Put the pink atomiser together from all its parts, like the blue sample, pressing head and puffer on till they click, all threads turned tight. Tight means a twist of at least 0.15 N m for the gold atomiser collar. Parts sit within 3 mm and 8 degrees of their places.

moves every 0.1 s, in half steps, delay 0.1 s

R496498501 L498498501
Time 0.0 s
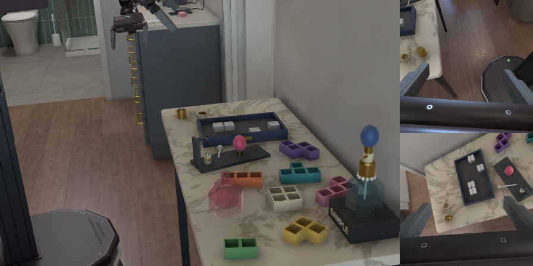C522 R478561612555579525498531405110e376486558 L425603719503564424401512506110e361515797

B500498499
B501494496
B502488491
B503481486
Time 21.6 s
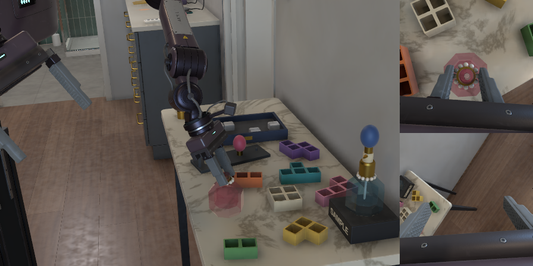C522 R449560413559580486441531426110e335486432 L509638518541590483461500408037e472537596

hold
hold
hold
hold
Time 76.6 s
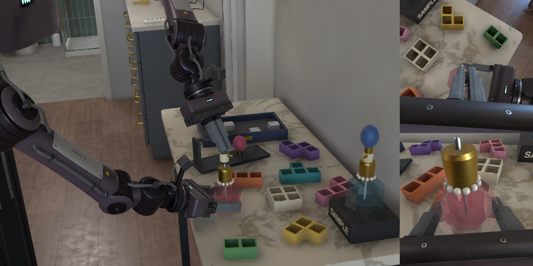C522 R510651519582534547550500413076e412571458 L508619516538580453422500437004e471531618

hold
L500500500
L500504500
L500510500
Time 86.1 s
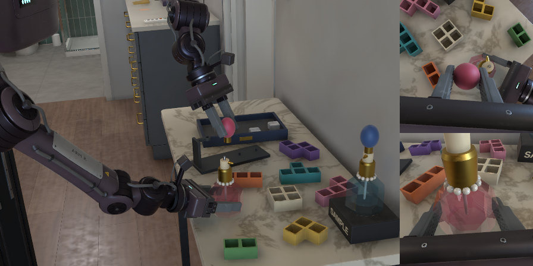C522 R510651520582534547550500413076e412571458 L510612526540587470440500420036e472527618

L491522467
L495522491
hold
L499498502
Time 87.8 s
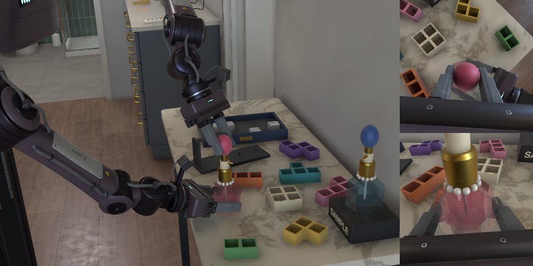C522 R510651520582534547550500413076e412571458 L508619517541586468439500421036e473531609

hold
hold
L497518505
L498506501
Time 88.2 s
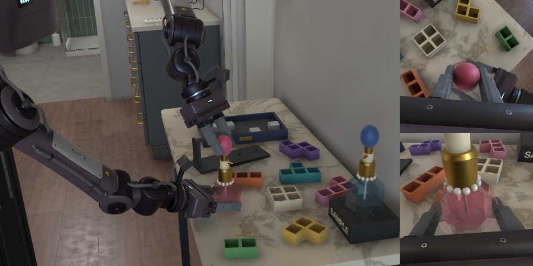C522 R510651520582534547550500413076e412571458 L508619517541585468439500421036e473531610

L498500501
L498496501
hold
L496494501
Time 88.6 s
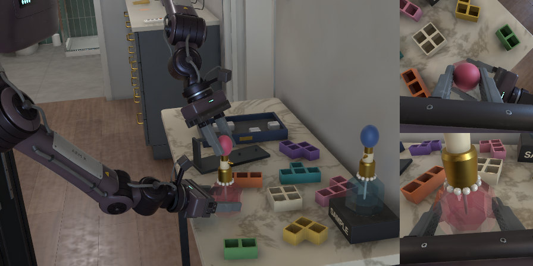C522 R510651520582534547550500413076e412571458 L508619517540587469439500421036e473531609

hold
hold
L498498501
R498500501498500501518 L498500501500500500518
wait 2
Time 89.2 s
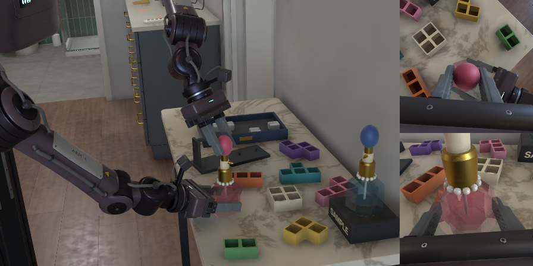C522 R510651520582534547550500413076e412571458 L508619517540587470439500421036e473531608

hold
hold
R502496501500500500500
R500496500
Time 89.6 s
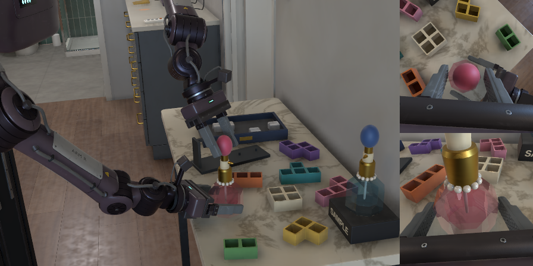C522 R509652520581534547550500413094e412571458 L508619516539587470439500421054e473531608

hold
hold
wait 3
L497500503
hold
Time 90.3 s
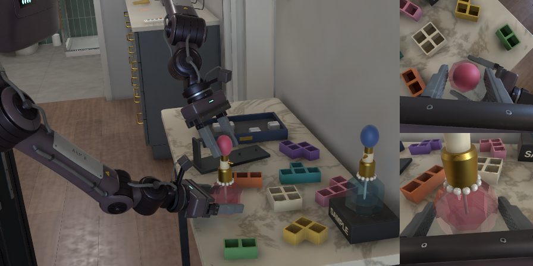C522 R510652520581534547550500413094e412571457 L508619517539587470439500421054e473531608

hold
hold
R477488490 L498470501
R452476475 L497442503
R434460464503500495500 L484422510498500499500
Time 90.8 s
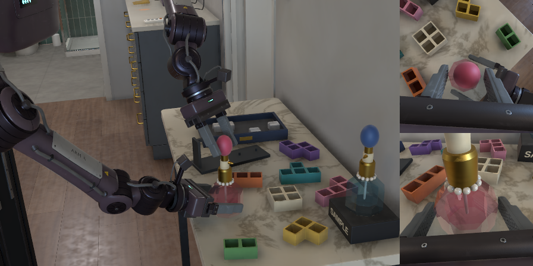C522 R508651519581535547550500413094e411570455 L508617517539587470439500421054e474530609

R430444463506500490500 L466418521497500495500
R440428468510500483500 L450434538494500491500
R455422479512500476500 L440458547494500491500e487484559
R470436487511500478500 L449476542494500493500e486488547
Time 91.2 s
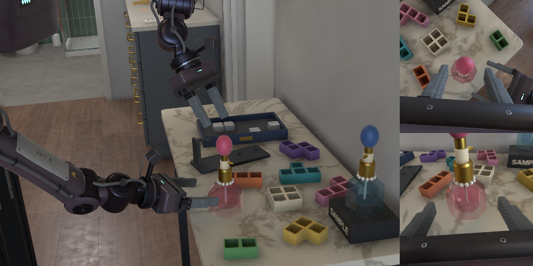C522 R494639510584527548549501413094e401565441 L502601521543584467439500421054e473524618

R481454493509500485500 L466486530497500495500
R490476494 L483494515497500497500
hold
R498498501501500498500
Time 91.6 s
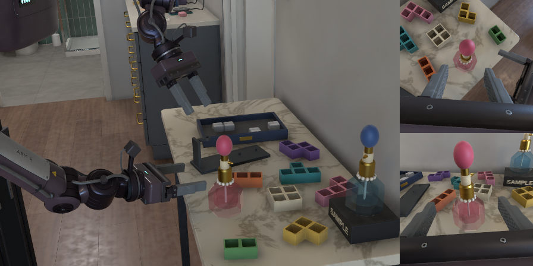C522 R490629508586515549549500413094e396563437 L494597528546581464439500421054e470522627

hold
hold
hold
hold
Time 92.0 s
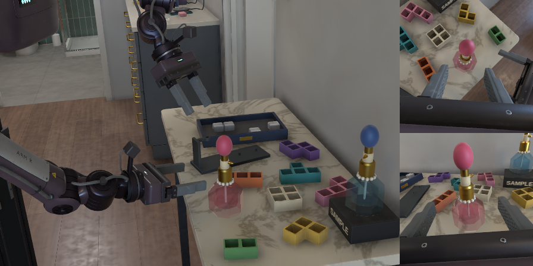C522 R490629508586514549549500413094e396563437 L494597528546581464439500421054e470522627

hold
R499500502
hold
hold
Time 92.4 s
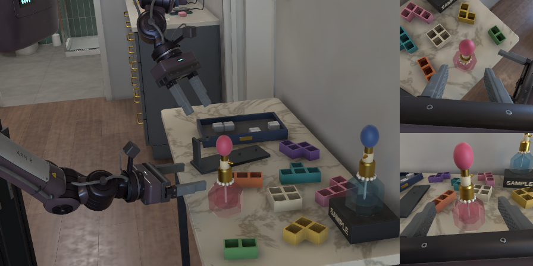C522 R490629508586514549549500413094e396563437 L494597528546581464439500421054e470522627

hold
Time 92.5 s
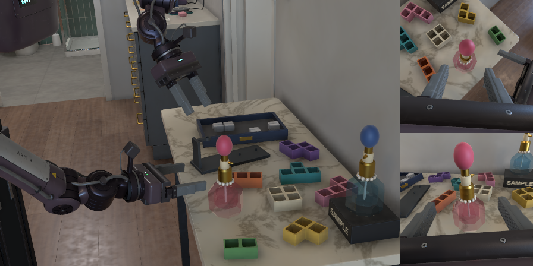C522 R490629508586514549549500413094e396563437 L494597528546581464439500421054e470522627

hold
hold
hold
hold
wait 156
done
